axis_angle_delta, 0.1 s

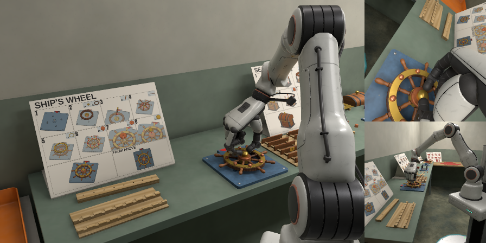R 330 -447 46, -6 -7 -100, 71 70 -9, 8, tips 23 44 156, 26 83 156, 9 63 99, -14 59 88, -31 58 79. Base. Camera 81 583 603, 39 -84 -38, -91 -42 -1

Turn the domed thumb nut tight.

position: -0.1 0.1 0.0; rotation: 0.10 -0.13 -0.99 0.1; gripper: 1.4; thumb: 0.1 -0.5 -0.1; index: -0.1 0.6 0.0; middle: 0.0 0.0 -0.1; ring: 0.0 0.0 -0.1; little: 0.0 0.0 0.0
base: 0.0 0.0 0.0
